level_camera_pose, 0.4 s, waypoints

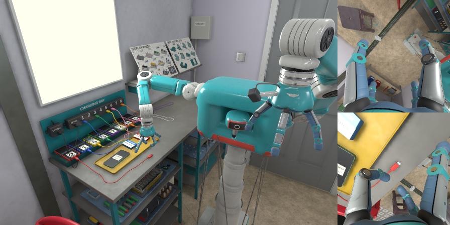R -124 659 978, 1 100 0, 78 0 -63, 25, tips 0 -19 111, 96 0 109, 0 19 111, -96 0 108. L 256 254 409, -1 100 0, -83 -1 56, 126, tips 0 73 123, 73 0 123, 0 -73 123, -73 0 123. Base. Camera 741, -1 42 91, 100 2 0
R469665494501600500578500437025t500500500i500500500m500500500r500500500 L564563352499600500417499556126t500500500i500500500m500500500r500500500 B500500500

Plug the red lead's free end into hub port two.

R469671494500600500579500438025r500500501
